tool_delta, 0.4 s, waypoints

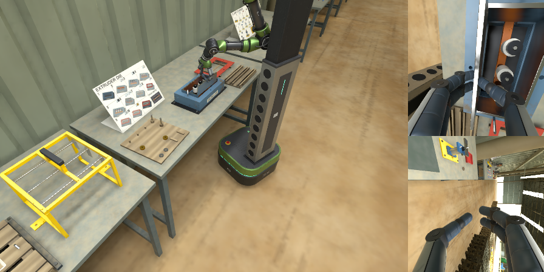R 800 600 2177, 48 34 81, 17 -94 30, 12, tips 0 -15 146, 12 14 147, -12 14 146. L 30 846 1471, 15 98 -12, -82 19 54, 2, tips 0 10 144, 12 -9 146, -12 -8 146. Base. Camera 1846, 1 68 73, 100 -1 0

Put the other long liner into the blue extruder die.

R500500500500500500499t500500500i500500499m500500500 L501501509500498500498t500478489i500520489m500519490 B500500500
